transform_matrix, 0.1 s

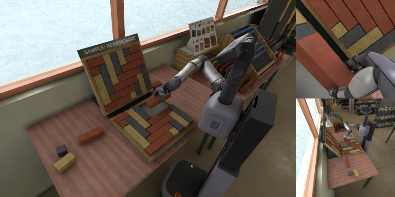R 441 -69 920, 0 0 -100, 97 -26 0, 43, tips 13 12 105, 17 67 105, 3 67 105, -11 68 102. Base. Camera 49 762 1720, 37 -65 -66, -84 -54 6
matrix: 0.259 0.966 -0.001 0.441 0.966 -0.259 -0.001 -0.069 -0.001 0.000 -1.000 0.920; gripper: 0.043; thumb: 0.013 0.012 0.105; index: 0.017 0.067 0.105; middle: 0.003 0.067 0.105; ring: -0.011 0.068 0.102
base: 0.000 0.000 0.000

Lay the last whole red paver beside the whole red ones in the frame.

matrix: 0.258 0.966 -0.002 0.437 0.966 -0.258 0.001 -0.058 0.000 -0.002 -1.000 0.922; gripper: 0.028; thumb: 0.015 0.043 0.096; index: 0.018 0.049 0.102; middle: 0.004 0.058 0.103; ring: -0.010 0.064 0.102
